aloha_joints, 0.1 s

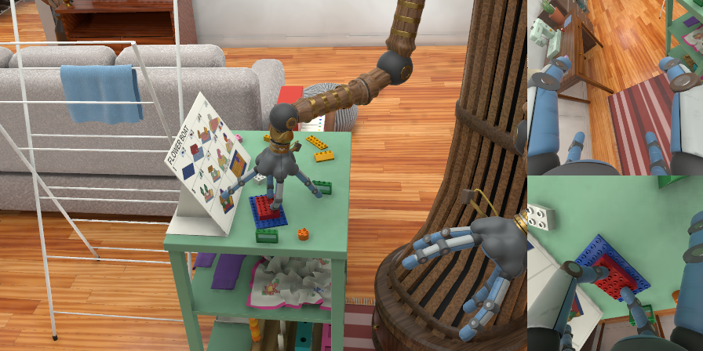R joints 0 6 -7 85 -3 -82 -67, 619 -209 804, 18 -4 -98, 28 96 1, 38, tips 0 -29 177, 146 0 157, 0 29 176, -146 0 157. L joints 20 3 28 108 43 -89 36, 588 492 1041, 71 -27 -65, -29 -95 8, 195, tips 0 110 179, 110 0 179, 0 -110 179, -110 0 179. Torso joints 567. Base. Camera 1195 1073 1869, -33 -75 -57, -90 44 -7
[0.341, 0.058, 0.488, 1.893, 0.754, -1.560, 0.630, 1.00, 0.000, 0.110, 0.179, 0.110, 0.000, 0.179, 0.000, -0.110, 0.179, -0.110, 0.000, 0.179, 0.002, 0.106, -0.116, 1.490, -0.052, -1.432, -1.170, 0.20, 0.000, -0.029, 0.177, 0.146, 0.000, 0.157, 0.000, 0.029, 0.176, -0.146, 0.000, 0.157, 0.567, 0.000, 0.000, 0.000]

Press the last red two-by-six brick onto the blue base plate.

[0.339, 0.062, 0.486, 1.894, 0.749, -1.562, 0.635, 1.00, 0.000, 0.110, 0.179, 0.110, 0.000, 0.179, 0.000, -0.110, 0.179, -0.110, 0.000, 0.179, 0.003, 0.117, -0.115, 1.427, -0.057, -1.394, -1.167, 0.25, 0.000, -0.033, 0.179, 0.146, 0.000, 0.157, 0.001, 0.035, 0.180, -0.146, 0.000, 0.157, 0.565, 0.000, 0.000, 0.000]
